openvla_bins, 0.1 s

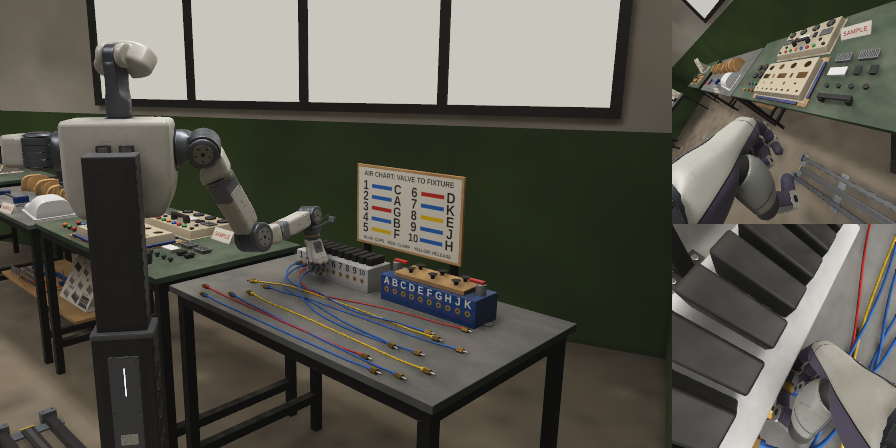R -82 179 2327, -29 75 59, 56 64 -53, 1, tips 17 35 105, 19 58 107, 6 45 63, -10 43 56, -22 42 51. L -925 -89 2212, 0 97 23, 15 22 -96, 15, tips 17 -25 106, 17 -68 107, 6 -44 74, -10 -40 66, -21 -39 60. Base. Camera 728, 0 -97 -22

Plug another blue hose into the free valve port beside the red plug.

129 127 130 142 128 142 0 128 128 128 128 128 128 128 128 128 128 128 128 128 128 128 128 128 128 128 128 128 43 128 128 128 128 128 128 128 128 128 128 128 128 128 128 128 128 128 128
